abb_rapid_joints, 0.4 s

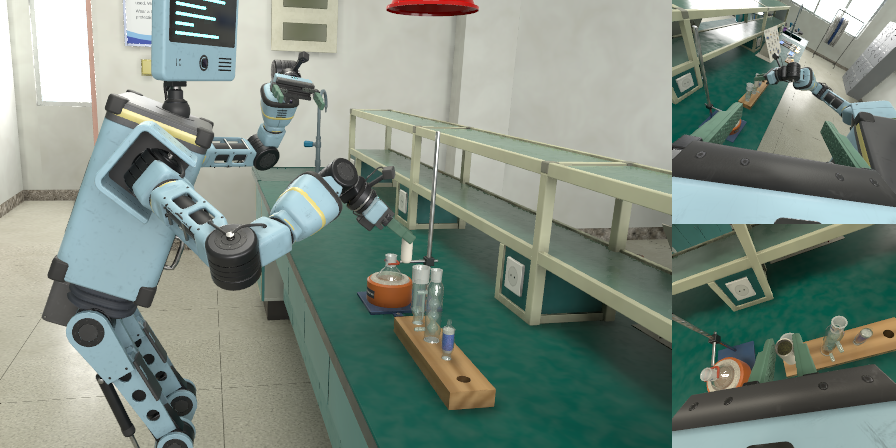R joints 71 58 -36 114 -139 76 45, 600 -359 246, 79 -4 -61, -7 -100 -2, 24. L joints 100 33 -26 111 107 -79 8, 415 76 515, 13 -92 -38, -97 -19 15, 110. Torso joints 454. Base. Camera 173 -1636 592, 20 95 -24, 98 -19 3
T_ROB_R: MoveAbsJ [70.6,57.8,-36.4,113.8,-138.9,75.8,44.8], vmax, fine, tool0;
T_ROB_R: g_MoveTo 24.4;
T_ROB_L: MoveAbsJ [99.6,32.8,-26.2,110.8,106.7,-79.0,8.3], vmax, fine, tool0;
T_ROB_L: g_MoveTo 110.0;
Set_torso [453.8];
Set_base [0.0,0.0,0.0];

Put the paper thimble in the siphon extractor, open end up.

T_ROB_R: MoveAbsJ [71.8,53.2,-38.2,105.7,-141.4,72.3,41.3], vmax, fine, tool0;
T_ROB_R: g_MoveTo 20.5;
Set_base [-0.1,0.0,0.0];
